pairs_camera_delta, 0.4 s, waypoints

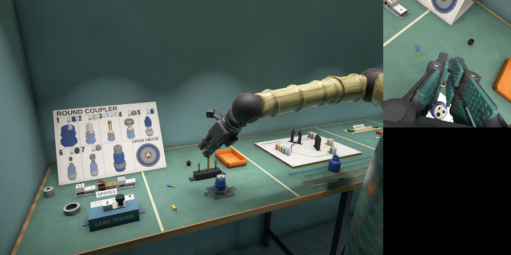R 53 72 869, -45 55 70, 73 -22 65, 9. Camera 496, -2 -95 -31

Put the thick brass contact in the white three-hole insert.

position x=+39 y=+11 z=-21 rotation rx=-0.2 ry=-0.1 rz=+0.0 grip=-9
